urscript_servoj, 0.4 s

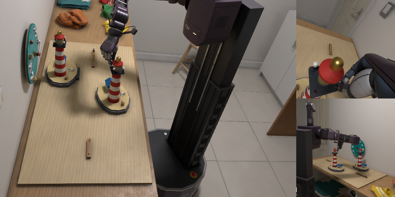R joints 72 50 -87 116 59 -51 40, 467 -66 242, -8 11 -99, 81 59 0, 0, tips 13 36 104, 13 50 105, 6 38 54, -8 35 48, -18 35 44. Torso joints 798. Base. Camera 966 976 1032, -44 -63 -64, -88 45 17
servoj([1.2572, 0.8699, -1.5126, 2.0332, 1.0225, -0.8895, 0.6967])
rq_move(255)
set_thumb([0.013, 0.036, 0.104])
set_index([0.013, 0.050, 0.105])
set_middle([0.006, 0.038, 0.054])
set_ring([-0.008, 0.035, 0.048])
set_little([-0.018, 0.035, 0.044])
set_torso([0.798])
set_base([0.000, 0.000, 0.0000])

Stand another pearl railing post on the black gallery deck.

servoj([1.2435, 0.8720, -1.5114, 2.0463, 0.9784, -0.8857, 0.7152])
set_thumb([0.014, 0.042, 0.102])
set_index([0.014, 0.044, 0.103])
set_ring([-0.008, 0.035, 0.049])
set_base([0.000, 0.000, -0.0001])
